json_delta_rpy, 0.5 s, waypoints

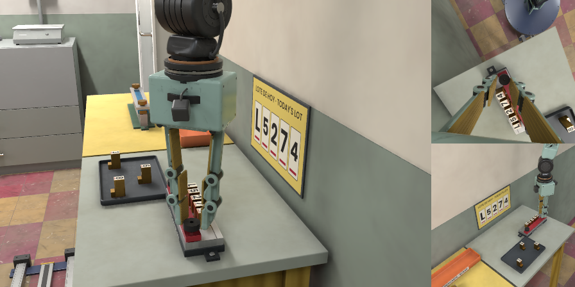R 337 -468 74, 0 1 -100, 58 82 1, 34. Camera -301 -327 443, 90 -25 -35, -27 -96 0

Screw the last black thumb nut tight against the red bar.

{"arm": {"position": {"x": -6.5, "y": 11.5, "z": -0.2}, "rotation": {"roll": -0.3, "pitch": -0.1, "yaw": 0.0}}}
